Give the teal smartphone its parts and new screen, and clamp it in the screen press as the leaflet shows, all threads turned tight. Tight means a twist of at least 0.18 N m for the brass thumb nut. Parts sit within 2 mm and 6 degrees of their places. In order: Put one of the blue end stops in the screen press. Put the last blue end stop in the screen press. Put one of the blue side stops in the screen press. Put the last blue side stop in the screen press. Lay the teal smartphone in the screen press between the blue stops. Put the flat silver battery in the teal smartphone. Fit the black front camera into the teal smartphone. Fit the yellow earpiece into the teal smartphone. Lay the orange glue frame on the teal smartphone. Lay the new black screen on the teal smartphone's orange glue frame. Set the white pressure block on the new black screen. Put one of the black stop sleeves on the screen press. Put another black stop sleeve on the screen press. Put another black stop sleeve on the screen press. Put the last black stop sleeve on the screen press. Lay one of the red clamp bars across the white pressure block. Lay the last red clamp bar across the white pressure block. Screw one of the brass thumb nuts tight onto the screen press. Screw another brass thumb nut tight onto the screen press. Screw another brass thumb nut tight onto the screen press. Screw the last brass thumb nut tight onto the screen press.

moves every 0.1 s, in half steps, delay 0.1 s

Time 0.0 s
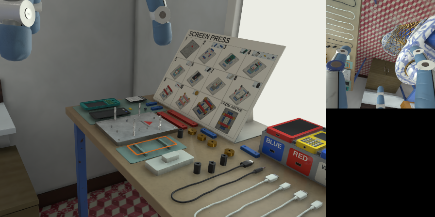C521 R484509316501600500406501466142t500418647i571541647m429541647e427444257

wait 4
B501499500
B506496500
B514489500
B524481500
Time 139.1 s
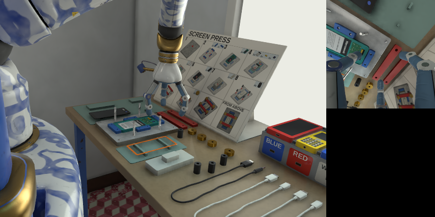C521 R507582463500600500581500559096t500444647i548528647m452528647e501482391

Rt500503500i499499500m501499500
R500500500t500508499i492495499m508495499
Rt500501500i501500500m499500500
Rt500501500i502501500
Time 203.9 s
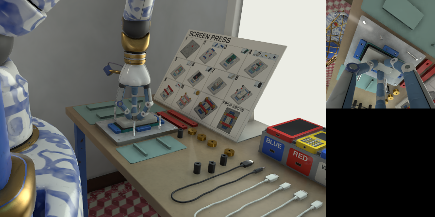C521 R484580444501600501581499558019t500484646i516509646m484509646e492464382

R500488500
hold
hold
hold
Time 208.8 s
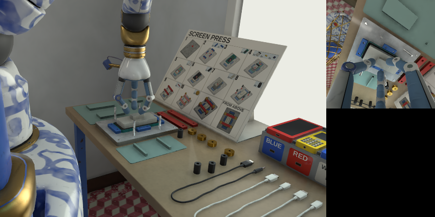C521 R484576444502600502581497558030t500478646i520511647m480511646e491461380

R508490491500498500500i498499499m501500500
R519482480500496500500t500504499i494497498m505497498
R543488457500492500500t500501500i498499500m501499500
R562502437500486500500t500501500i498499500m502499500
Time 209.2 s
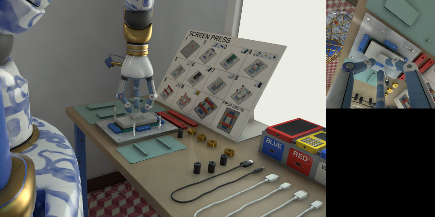C521 R487573441502600502580497560024t500479646i517510646m483510646e491460377

R573510425500480500500t500504499i495497498m505497498
R577510422498476501500t500500501i499500500m501500500
R577510422498474501500t500503499i496498498m504498498
R575510425498472501500t500499501i503502502m498501502
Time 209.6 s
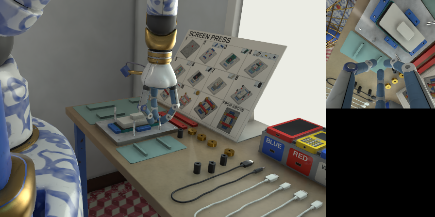C521 R503575425501600502570498571020t500481646i514509645m485509645e495461362

R575510425498472501500
R575510425498472501500
R575510423498474499500t500499500
R573510423498478499500i501500500
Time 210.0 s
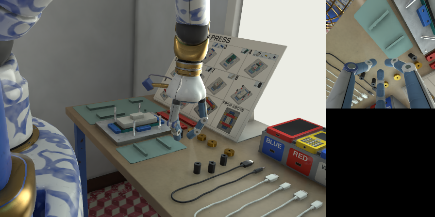C521 R519578409500600502554499584023t500480647i517510647m483509647e498466347

R569510431498482501500
R561512440498486501500
R540518461499492498500
R518520482
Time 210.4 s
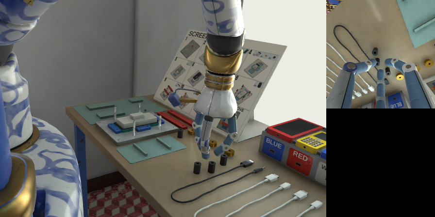C521 R533580394499600501543500590024t500480646i517510647m483510647e499472335

R505514494
hold
hold
hold
hold
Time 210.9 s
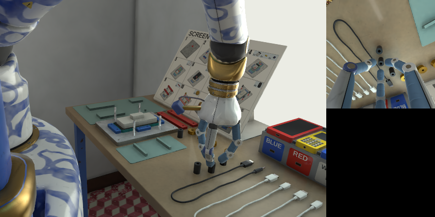C521 R534583393500600501542499591024t500480646i517510647m483510647e500474334

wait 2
R501508502
R500518500
R500520500
R500514500
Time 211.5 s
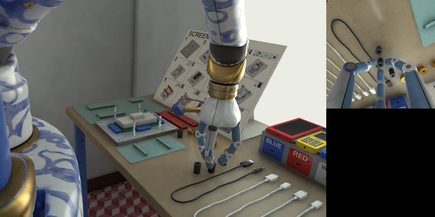C521 R534585393500600501542499591024t500480646i517510647m483510647e501475335

R500508500
hold
hold
hold
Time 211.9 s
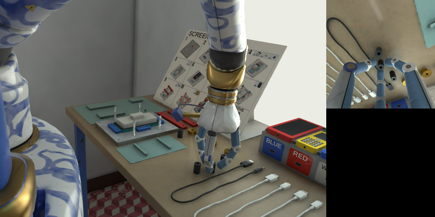C521 R534587393500600501542499591024t500480646i517510647m483510647e502476335

Rt500505500i495497500m505497500
hold
Rt500505500i495497500m505497500
Rt500505500i495497499m505497499
Rt500505500i497498499m503498499
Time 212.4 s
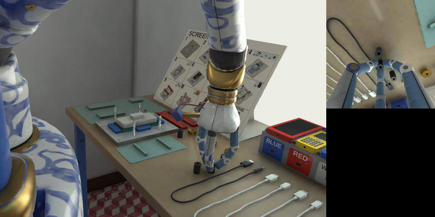C521 R534587393500600501542499591014t500485647i513507647m488507647e502476335

Rt500502499i496498498m505497498
Rt500503497i493496496m507496496
hold
R496490501t500504498i494497497m506497497
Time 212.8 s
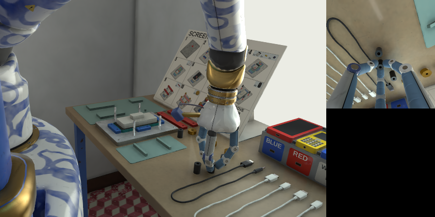C521 R534587393500600501542499591012t500485646i512507647m489506647e502476335

R493472504m505497497
R476462518498494501500
R449462539498482501500
R427468554500468500500
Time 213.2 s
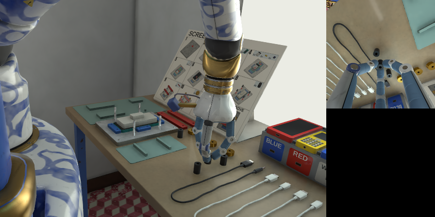C521 R530581396500600500539500592012t500485646i512507646m489506647e500472335

R414474562500458500500
R409476565501452502500
R409476565501448502500
R409476564501448502500
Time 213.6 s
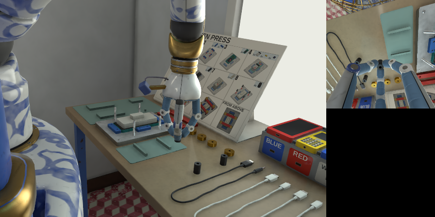C521 R512575410500600500508500600012t500485646i512507646m489506646e498467342

R410478563501448502500
R412478562501454502500
R420480560500464500500
R436490545500476500500i496497498
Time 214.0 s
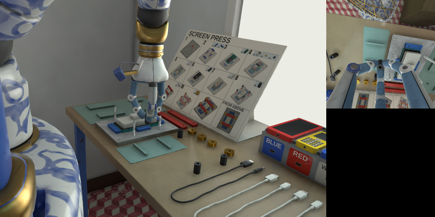C521 R493570423500600500473500596012t500485646i512507646m489506646e497465352

R462508526501488502500
R485514511
hold
R500502500
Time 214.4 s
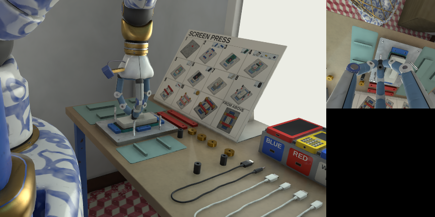C521 R486571428500600500465500594012t500485646i512506647m489506646e498465360

hold
hold
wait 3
R501502502498500501500
R501506502497500503500
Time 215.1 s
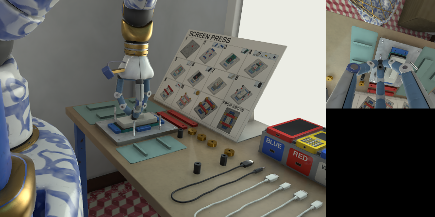C521 R486571428500600500465500594012t500485646i512506647m489506646e498465360

R501508502m504496498
R500512500
R498520501
R500528500
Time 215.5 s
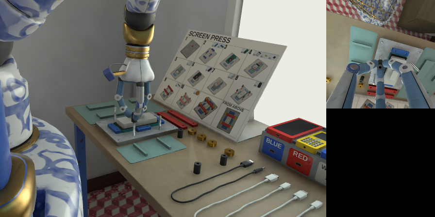C521 R486574428498600499465500594012t500485646i512506647m488506647e499467361

R500536500
R499542498
R498534499
R500522500
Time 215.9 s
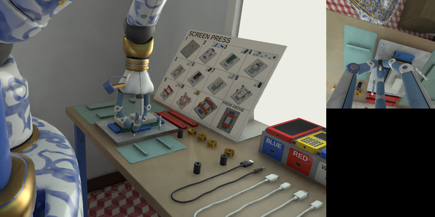C521 R485582428498600499465500594012t500485646i512506647m488506647e502470364

R500510500
hold
R500500500
hold
Ri497498498m504498498
Rt500501499i499499499m501499499
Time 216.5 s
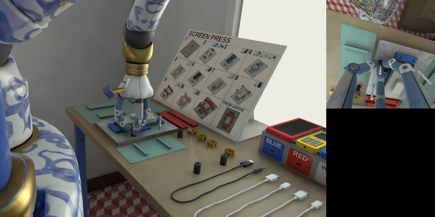C521 R485584428498600499465500594012t500485646i512506647m488506647e502472365

Rt500499500i501500500m499500500
Rt500498500i501501500m499500500
Rt500498500i502501500m498501500
Rt500498500i502501500m498501500
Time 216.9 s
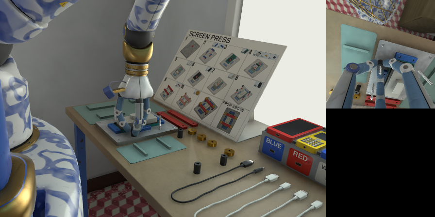C521 R485584428498600499465500594015t500483646i513507647m487506647e502472365

Rt500497500i503502500m496502500
Ri503502500m496503500
hold
hold
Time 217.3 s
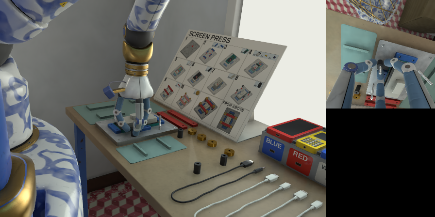C521 R485584428498600499465500594022t500480646i516509647m484509647e502472365

R500496500
R500482500
R500464500
R501446498
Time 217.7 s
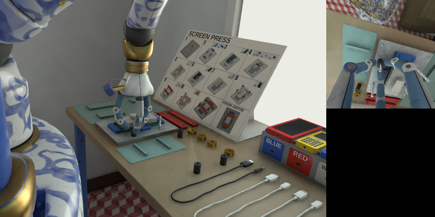C521 R486581428498600499465500594024t500480646i517509647m482510647e502471365

R508436493
R528446475500504500500
R547466456500508500500
R565494440500510500500
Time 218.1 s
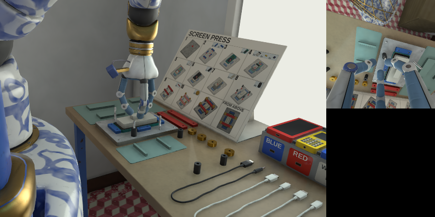C521 R490570425499600499467500594024t500480646i517509647m482510647e498465357

R576516433500514500500
R579526430499516498500
R578526428499518498500
R576526427499518498500
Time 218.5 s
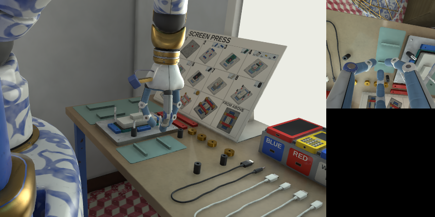C521 R506573410499600500477500597024t500480646i517509647m482510647e497466344

R576526429501516498500
R572524434501514498500
R562524443499510498500
R541526462
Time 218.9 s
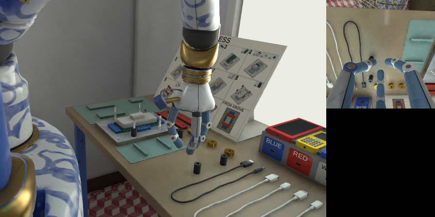C521 R522578395500600501488499599024t500480646i517509647m482510647e497470332

R518524484500502500500
R505516494
hold
hold
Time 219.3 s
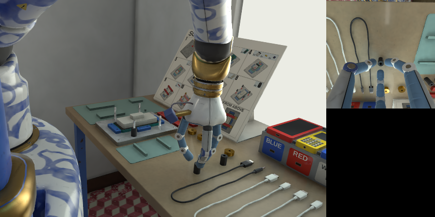C521 R526583391499600501490499599024t500480646i517509647m482510647e499474329

hold
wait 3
R500508500
R500516500
R501518502
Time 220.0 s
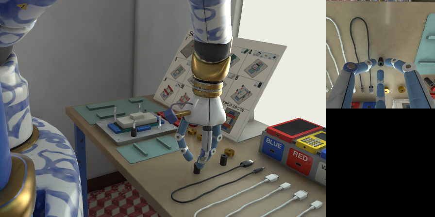C521 R525583391500600501489499599024t500480646i517509647m482510647e499474330

R501516502
R500508500
hold
hold
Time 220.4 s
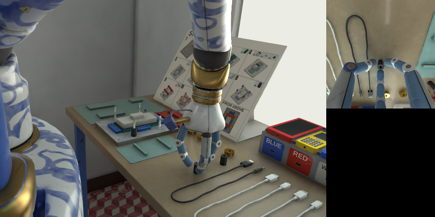C521 R525587392499600501489499599024t500480646i517509647m482510647e500476330

R500500500
Rt500503500i497499500m503499500
Rt500505500i496498500m505498500
Ri496498500
Rt500505500i495498500m505497500
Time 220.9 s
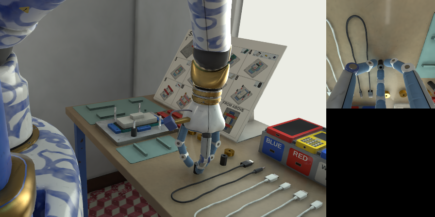C521 R525587392500600501489499599017t500484646i515508647m485509647e500476330

Rt500505500i495498500m505497500
Rt500503500i498499500m501499500
Rt500503498i496497497m505497497
Ri494496496m507496496
